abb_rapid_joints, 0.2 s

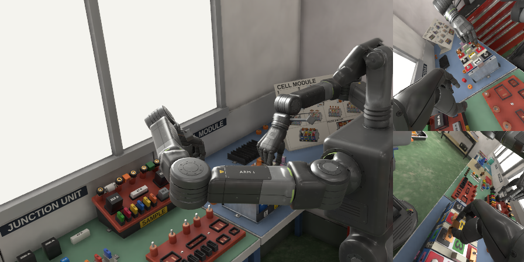R joints 97 36 -89 119 101 -55 -11, 340 1 995, 0 0 -100, -3 100 0, 8, tips 15 31 124, 16 63 125, 6 45 63, -10 42 56, -22 41 51. L joints 104 53 -92 83 128 -79 -60, 488 233 1055, 0 0 -100, -1 100 0, 24, tips 15 -19 124, 15 -74 126, 6 -43 74, -10 -40 66, -22 -39 59. Torso joints 285. Base. Camera -412 1020 1724, 68 -61 -41, -69 -72 -8
T_ROB_R: MoveAbsJ [96.7,36.3,-89.3,118.9,100.9,-54.7,-10.9], vmax, fine, tool0;
T_ROB_R: g_MoveTo 7.7;
T_ROB_R: Set_thumb [15.4,31.1,123.9];
T_ROB_R: Set_index [15.8,63.1,125.3];
T_ROB_R: Set_middle [6.4,44.6,63.4];
T_ROB_R: Set_ring [-10.3,42.0,56.0];
T_ROB_R: Set_little [-21.7,41.0,51.3];
T_ROB_L: MoveAbsJ [104.3,52.7,-91.8,83.1,127.7,-79.0,-59.7], vmax, fine, tool0;
T_ROB_L: g_MoveTo 24.2;
T_ROB_L: Set_thumb [15.1,-19.3,124.4];
T_ROB_L: Set_index [14.8,-73.9,125.6];
T_ROB_L: Set_middle [6.4,-43.1,73.6];
T_ROB_L: Set_ring [-9.8,-40.2,66.1];
T_ROB_L: Set_little [-21.6,-39.2,59.1];
Set_torso [284.6];
Set_base [0.0,0.0,0.0];

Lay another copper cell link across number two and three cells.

T_ROB_R: MoveAbsJ [95.8,37.1,-89.9,120.2,98.5,-52.9,-9.4], vmax, fine, tool0;
T_ROB_R: g_MoveTo 0.0;
T_ROB_R: Set_thumb [17.0,43.2,120.2];
T_ROB_R: Set_index [17.4,51.2,121.8];
T_ROB_R: Set_middle [6.4,44.2,63.4];
T_ROB_R: Set_ring [-10.0,41.8,56.3];
T_ROB_R: Set_little [-21.2,40.8,51.8];
T_ROB_L: g_MoveTo 24.6;
T_ROB_L: Set_thumb [15.3,-18.5,124.6];
T_ROB_L: Set_index [14.8,-73.8,125.6];
T_ROB_L: Set_middle [6.4,-43.3,73.3];
T_ROB_L: Set_ring [-9.8,-40.3,66.1];
T_ROB_L: Set_little [-21.4,-39.2,59.1];
Set_base [-0.1,0.0,0.0];
